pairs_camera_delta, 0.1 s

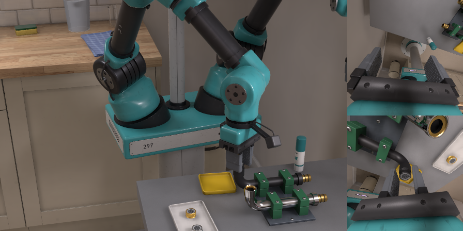R 155 110 1255, 2 91 42, -65 33 -68, 31. L 481 -97 1299, 2 91 42, -95 15 -29, 94. Camera 730, -2 -91 -42

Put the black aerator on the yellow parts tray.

R: position x=+0 y=-1 z=+0 rotation rx=+0.3 ry=+15.4 rz=+7.2
